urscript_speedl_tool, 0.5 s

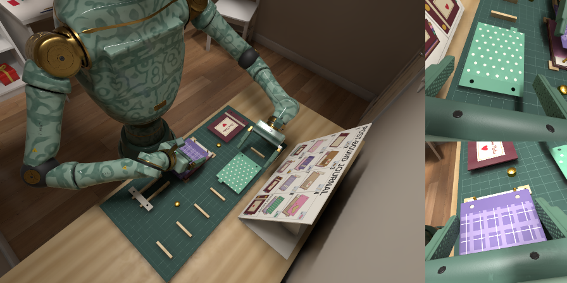R -12 725 486, 57 53 63, 75 -1 -66, 103. L 211 713 474, -55 55 -63, -75 0 66, 110. Base. Camera 780, 7 80 59, 100 -9 0

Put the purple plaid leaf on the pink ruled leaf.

speedl(in_tool([0.018, -0.001, 0.037, 0.00, 0.00, 0.00]), a=5) # right
rq_move(33) # right
speedl(in_tool([0.000, 0.000, 0.000, 0.00, 0.00, 0.00]), a=5) # left
rq_move(0) # left
set_base([0.000, 0.000, 0.000])
